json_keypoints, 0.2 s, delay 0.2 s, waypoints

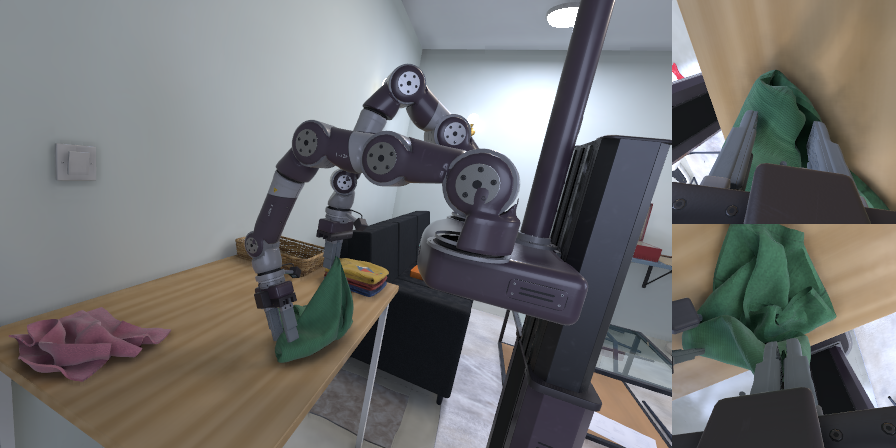R 384 -16 187, 1 0 -100, -26 -97 0, 7. L 407 145 43, -44 5 -90, 84 -33 -43, 47. Base. Camera 70 758 463, 37 -91 -19, -91 -40 14
{"right": {"points": [382.9, -15.6, 307.3, 387.1, -2.5, 187.3, 380.2, -28.7, 187.3]}, "left": {"points": [459.1, 139.0, 150.8, 434.9, 133.6, 28.7, 378.3, 155.8, 57.4]}, "base": [0.0, 0.0, 0.000]}

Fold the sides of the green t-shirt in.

{"right": {"points": [382.6, -15.4, 307.4, 386.6, -3.3, 187.4, 380.1, -27.6, 187.4]}, "left": {"points": [458.5, 139.5, 151.2, 428.7, 136.4, 32.0, 383.8, 154.0, 54.7]}, "base": [0.1, 0.1, 0.000]}
